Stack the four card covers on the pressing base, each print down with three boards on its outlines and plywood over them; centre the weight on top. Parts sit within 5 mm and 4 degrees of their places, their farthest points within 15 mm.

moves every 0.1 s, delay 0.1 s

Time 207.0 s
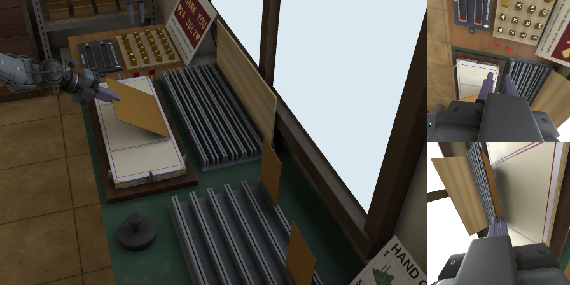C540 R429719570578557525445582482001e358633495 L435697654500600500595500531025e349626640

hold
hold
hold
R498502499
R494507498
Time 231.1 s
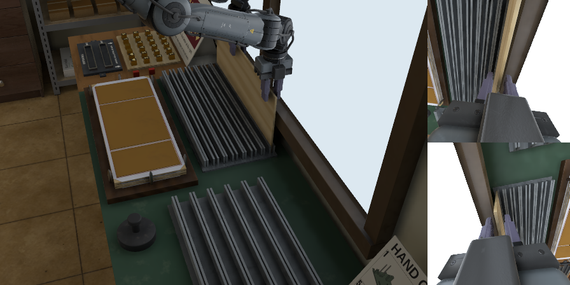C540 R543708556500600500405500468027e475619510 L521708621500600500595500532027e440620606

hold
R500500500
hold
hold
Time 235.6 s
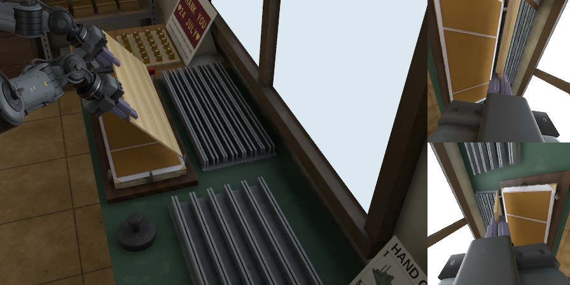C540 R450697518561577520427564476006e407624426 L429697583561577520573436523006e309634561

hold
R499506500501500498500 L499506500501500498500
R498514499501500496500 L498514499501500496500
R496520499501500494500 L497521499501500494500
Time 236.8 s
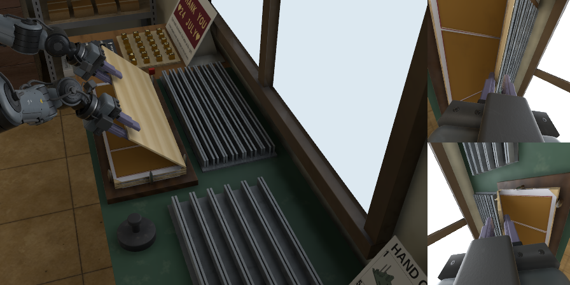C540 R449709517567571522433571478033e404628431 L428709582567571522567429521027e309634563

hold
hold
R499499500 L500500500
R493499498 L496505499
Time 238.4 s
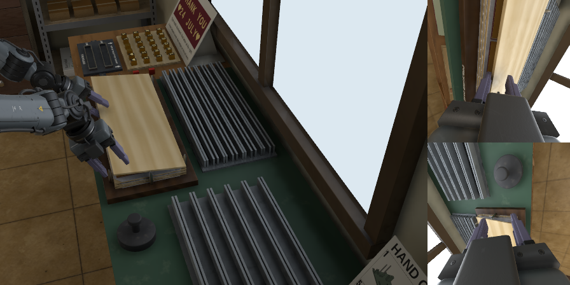C540 R442714485537592512412539472053e399613407 L414735577567571522567429521034e311635563

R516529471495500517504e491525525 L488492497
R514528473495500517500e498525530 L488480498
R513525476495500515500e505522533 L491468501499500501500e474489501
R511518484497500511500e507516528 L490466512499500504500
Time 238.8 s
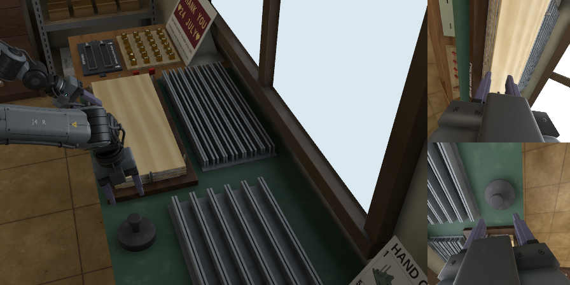C540 R449727472512599504406513470061e395622416 L409731576567571522567429521034e305632562

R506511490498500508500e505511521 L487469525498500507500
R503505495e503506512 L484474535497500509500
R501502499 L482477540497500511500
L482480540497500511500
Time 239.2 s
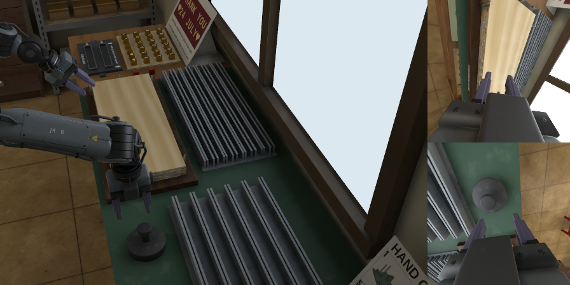C540 R452732466500600501405500470061e397627426 L403717586560578519574437524034e294628567

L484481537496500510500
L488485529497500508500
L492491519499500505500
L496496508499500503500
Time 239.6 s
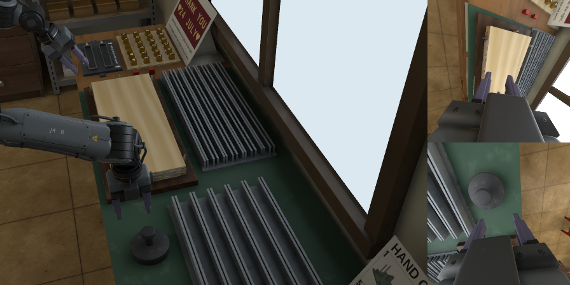C540 R452733467500600500405500470061e397627426 L396709602548587515582450527034e289626575

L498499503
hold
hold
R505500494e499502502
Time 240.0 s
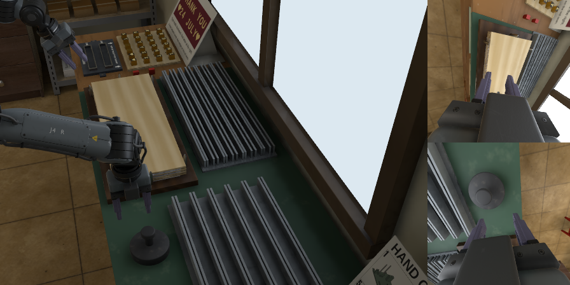C540 R452732466500600500405500470061e397627426 L395708604545588514584452527034e288626576

R511499487e499503504
R517498481e500503506
R521500477e506501505
R517507481
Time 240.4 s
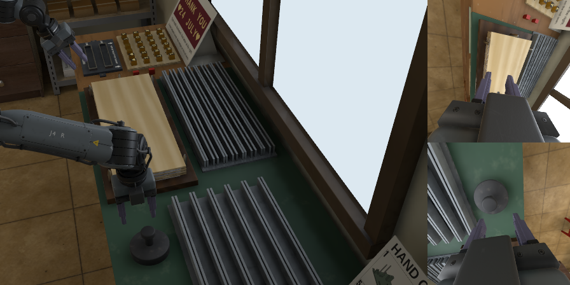C540 R457732461500600500405500470061e397628427 L395708604545588514584452527034e288626576

R511514488
R504521496
R501525500
R499523500
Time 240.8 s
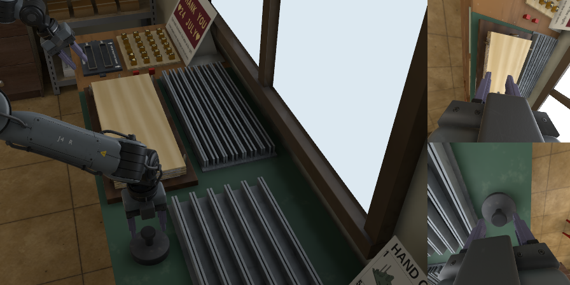C540 R462738456500600501405500470061e401628430 L395708604545588514584452527034e288626576

R500517500
R500509500
hold
hold
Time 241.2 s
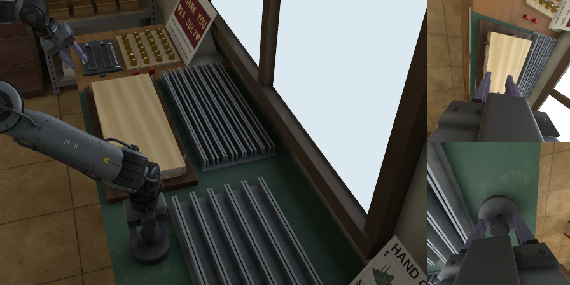C540 R462746456500600500405500470061e404629435 L395708604545588514584452527034e288626576

R500500499
R501500499499500500460
R500500500499500500460
R500500501500500500460
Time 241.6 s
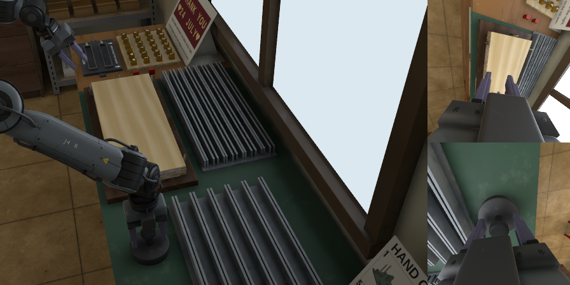C540 R462746455500600500405500470061e404629435 L395708604545588514584452527034e288626576

hold
hold
R500500500500500500460
R500500500500500500464
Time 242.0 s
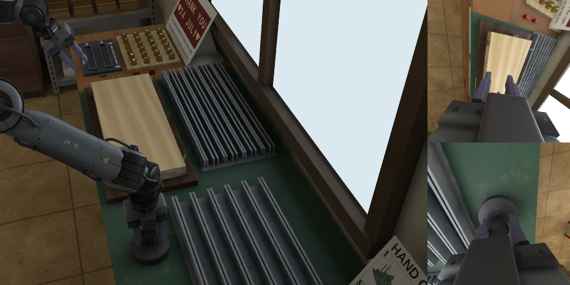C540 R462746456500600500405500470036e404630435 L395708604545588514584452527034e288626576

hold
R500499500
R500493500
R500485500
R503471499
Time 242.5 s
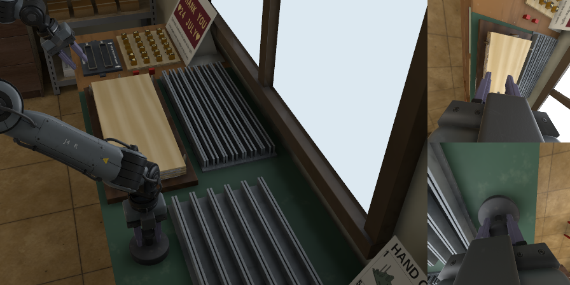C540 R461746456500600500405500470036e403630435 L395708604545588514584452527034e288626576

R506455499
R505450502e491494481
R503454508e491498490
R500465520e487507507
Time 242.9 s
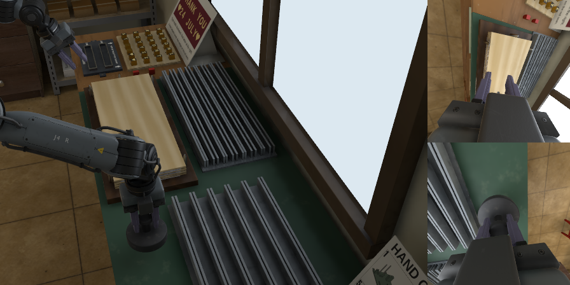C540 R461731456499600499405499470036e398628427 L395708604545588514584452527034e288626576

R498475533e484515522
R496486543e485517531
R496492546e489514531
R496495547e490512531
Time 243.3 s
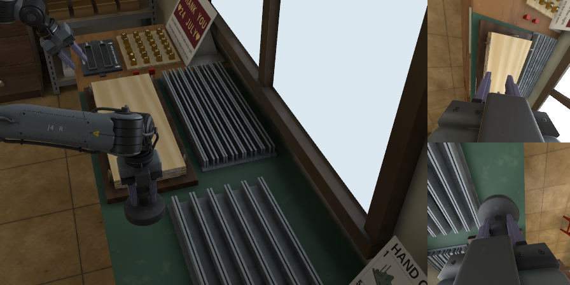C540 R459721469500600499405499470036e392633435 L395708604545588514584452527034e288626576

R495495546e494510528
R495495547e499507524
R495495547e502504522
R495495546e499504524
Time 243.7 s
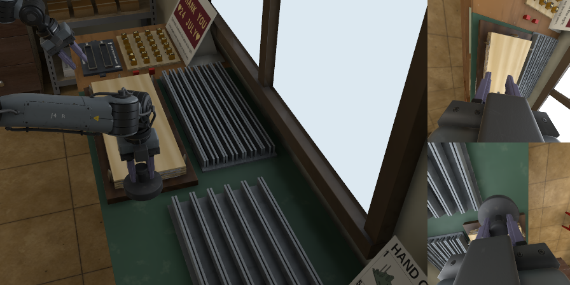C540 R456721489500600499405500470036e390637446 L395708604545588515584452527034e288626576

R494496543501499500500e497504525
R496495533e499503519
R498495522e500501512
R500495510e500501506
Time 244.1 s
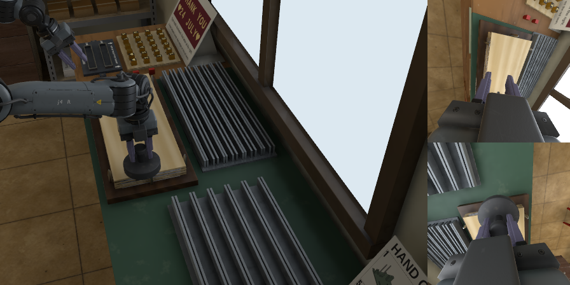C540 R453722507500600500405500469036e391638455 L395708604545588515584452527034e288626576

Re499501503
hold
hold
hold
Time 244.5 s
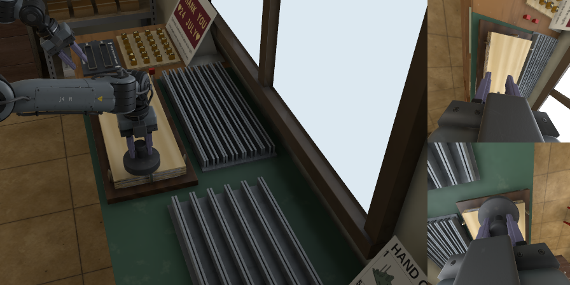C540 R453722510500600500405500469036e391638457 L395708604545588514584452527034e288626576

hold
R502495500
R503495500
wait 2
R501495501
hold
B501503500
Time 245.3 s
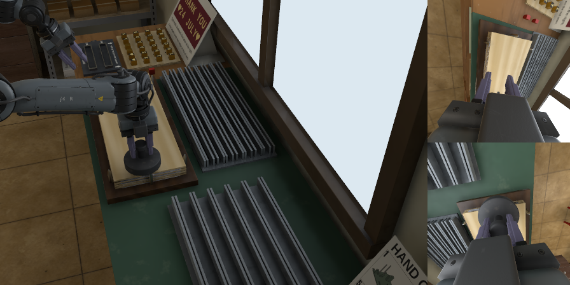C540 R453722510500600500405500469036e391638457 L395708604545588514584452527034e288626576

B501512500
B502525500
B503537499
B504547499
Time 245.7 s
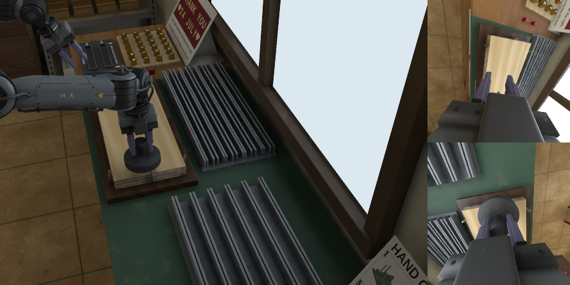C540 R453721514500600500405500469036e390638462 L394708608545588514584452527034e287626581

B504555499
B505560499
B505562499
B505561500
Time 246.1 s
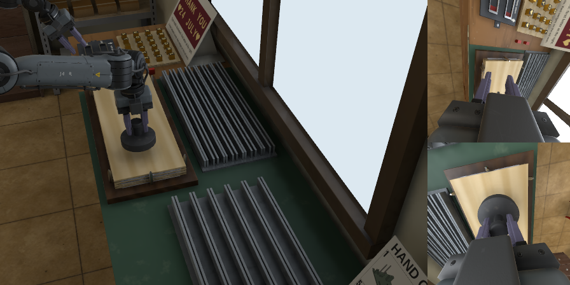C540 R447722538500600500405500469036e385638485 L388708632545588514584452527034e282626604

B504557500
B504550499
B503541499
B502531499
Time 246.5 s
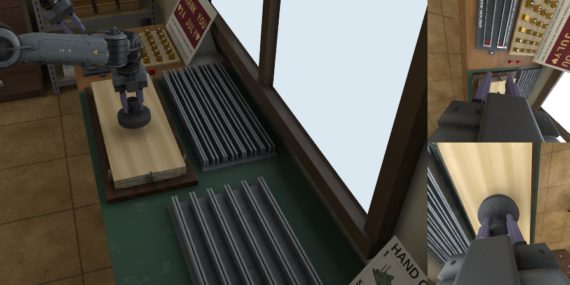C540 R441722563500600500405500469036e379638510 L382708657545588514584452526034e276626629

B501519500
hold
hold
hold
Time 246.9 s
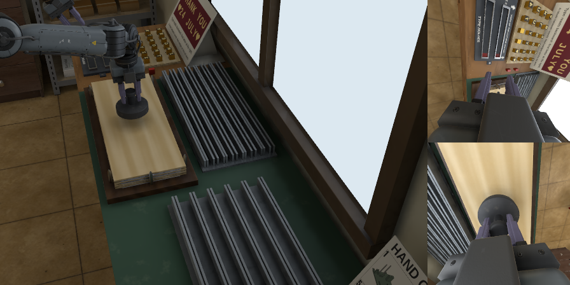C540 R438722573500600500405500469036e376638519 L380708667545588514584452526034e274626639

hold
hold
hold
hold
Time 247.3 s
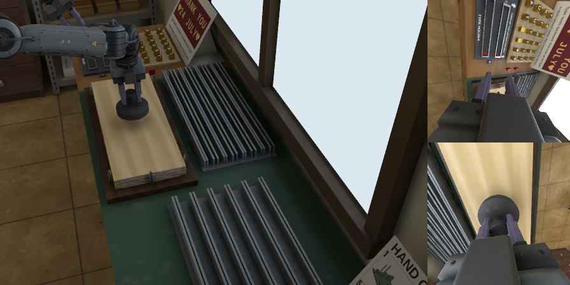C540 R439722571500600500405500469036e376638518 L381708665545588514584452527034e274626638

R500502501
R500510502
R500514502
R500512503
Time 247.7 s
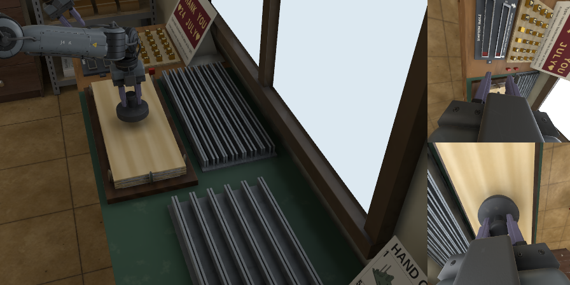C540 R438725572500600500405500469036e378638518 L381708666545588514584452527034e274626638

R500508502
R501504501
R501500500
hold
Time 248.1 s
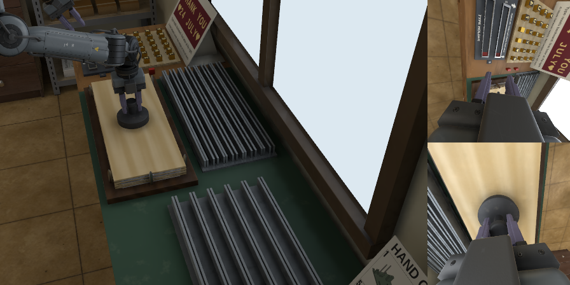C540 R438731572500600500405500469036e380637519 L380708666545588514584452527034e274626638

hold
R501495500500500500500
hold
hold
hold
R501500500500500500527
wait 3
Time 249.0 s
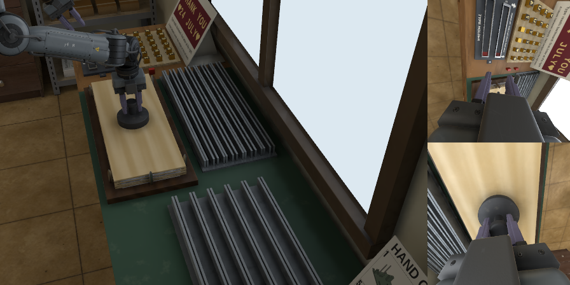C540 R438731572499600500405499469035e380637519 L381708665545588514584452527034e274626638

hold
hold
hold
hold
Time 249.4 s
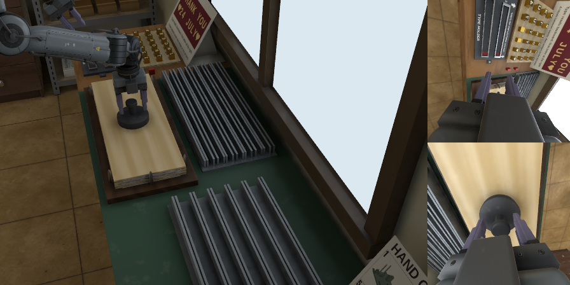C540 R439731573500600500405500469062e380637520 L381708666545588514584452527034e274626638

hold
R500494500
R500486499
R499474500
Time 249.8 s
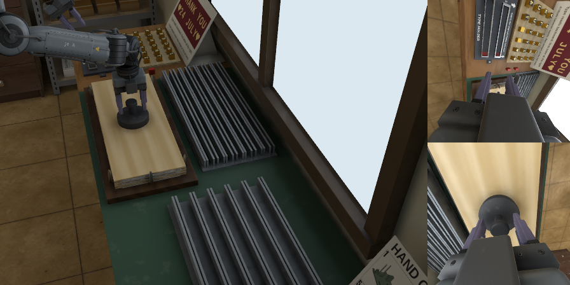C540 R439730573500600500405500469062e380638519 L381708666545588514584452527034e274626638

R498464499500500499500
R496465489500500498500
R493472475501500497500
R489479462501500496500e468501478
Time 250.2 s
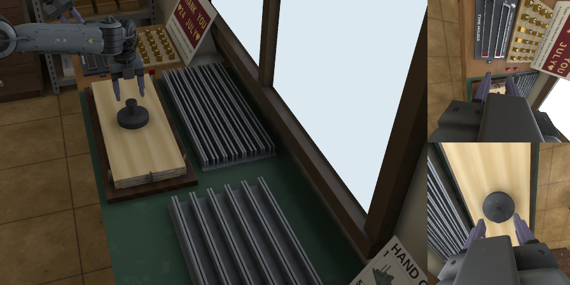C540 R438716571501600501405502469062e371639519 L381708666545588514584452526034e274626638

R486484454501500495500e467497469
R485487452502500494500
R486488455502500494500
R489491465501500496500
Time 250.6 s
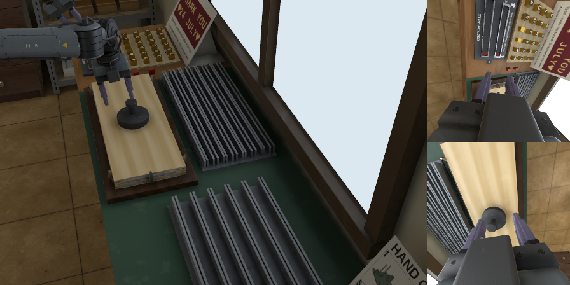C540 R432708552509600503405510470062e357638506 L381708665545588514584452527034e274626638

R493494476500500497500
R497497488
hold
R500500501
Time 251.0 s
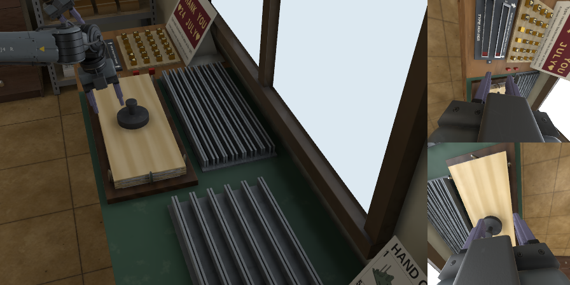C540 R429705540514599504406515469062e349635498 L381708665545588514584452527034e274626638

hold
hold
hold
R499500500
hold
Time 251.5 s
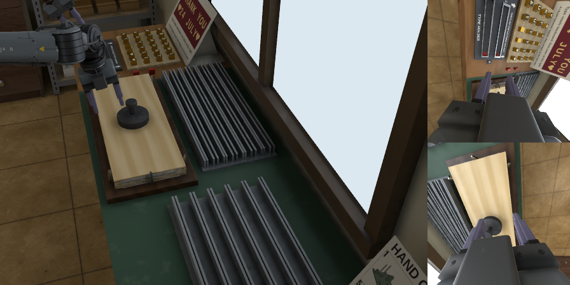C540 R429705541514599504406515470062e349635498 L381708666545588514584452527034e274626638

R499500500
hold
hold
hold
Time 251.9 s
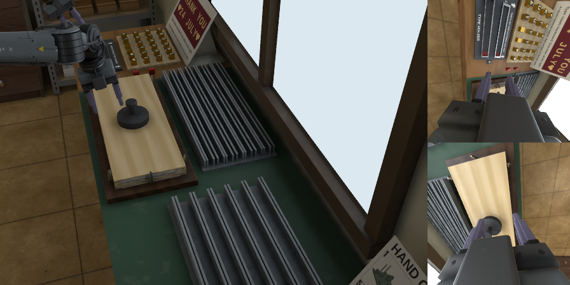C540 R428705541514599504406515470062e348635498 L381708666545588514584452527034e274626638

hold
hold
hold
hold
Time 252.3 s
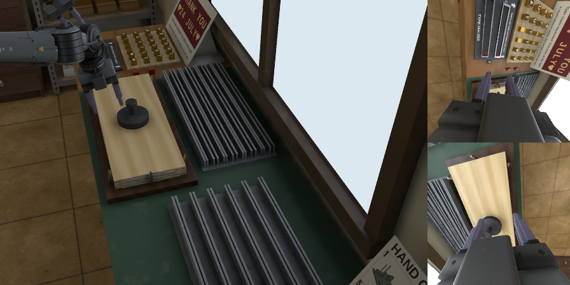C540 R428705541514599504406515470062e348635498 L381708666545588514584452527034e274626638

done
